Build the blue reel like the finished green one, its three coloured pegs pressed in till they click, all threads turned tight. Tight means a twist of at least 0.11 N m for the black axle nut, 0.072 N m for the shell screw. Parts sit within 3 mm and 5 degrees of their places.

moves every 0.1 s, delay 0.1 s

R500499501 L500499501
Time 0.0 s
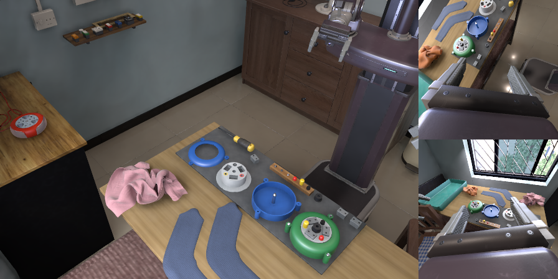C542 R600635510457528414410487541094e635554581 L656671444432573507542531586094e700567472

R500496501e500497500 L500496501
R500489501e500490500 L500489501e500490500
R500482502e500483500 L500482502e500483500
R500479502e500480500 L500479502e500480500
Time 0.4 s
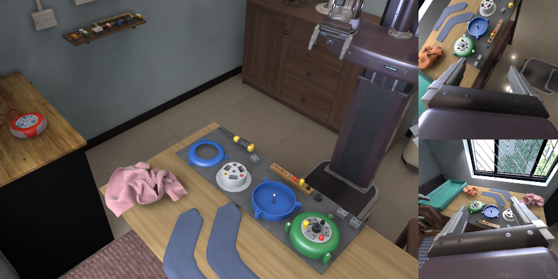C542 R600631509457529414410487541094e635550582 L656666444432573507542531586094e700563472

R500482502e499482498 L500481501e500482499
R500488501e499488498 L500488501e500488499
hold
hold
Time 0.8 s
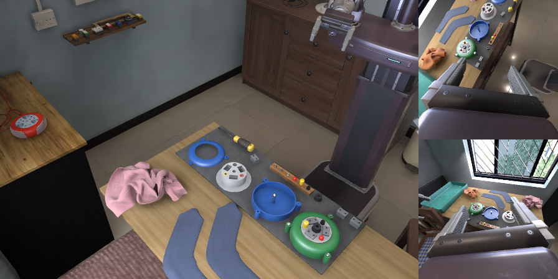C542 R600626510457529414410487541094e635544581 L656661444432573507542531586094e700557471

hold
hold
hold
B505499499
B516498498
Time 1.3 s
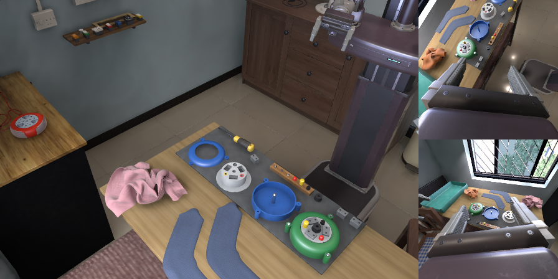C542 R600626510457529414410487541094e634545581 L656661444432573507542531586094e699557471

B528497498
R495502497 B539495497
B547494495
B554493494
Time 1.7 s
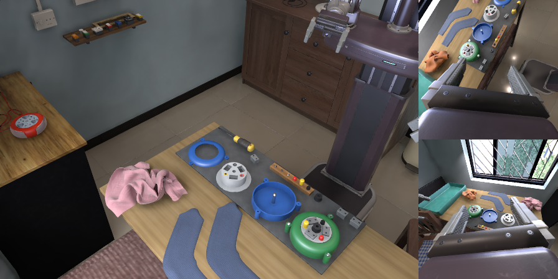C542 R589625502456528415410487542094e621545571 L644661436432573508542531585094e685558461

B558493494
B559493494
B557493494
B554493495
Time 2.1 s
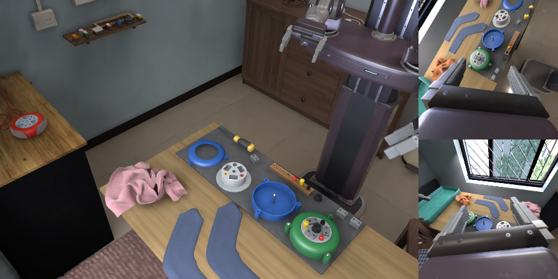C542 R566626487455529415411487543094e601545556 L621661420432573509544531584094e663557445

B548494496
B540495496
B529497497
B518498498
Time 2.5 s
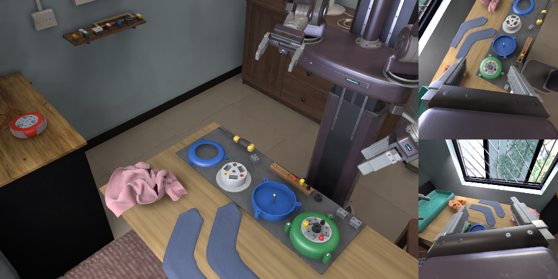C542 R549626476454529416411487544094e587545546 L602662409433573510545530584094e647557434

hold
hold
L502498502
hold
